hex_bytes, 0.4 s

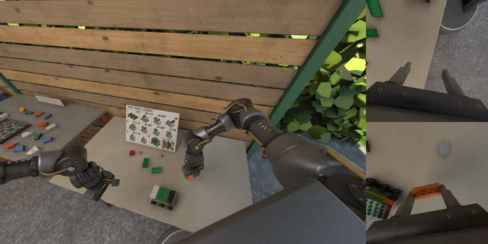R 53 717 296, 0 100 0, 91 0 42, 63. L -361 665 191, 0 100 0, -27 0 -96, 77. Base. Camera 815, 0 70 72, 100 0 0

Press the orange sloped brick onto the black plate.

6F63CC78D7F280819387D8008008008008008004BE800800800
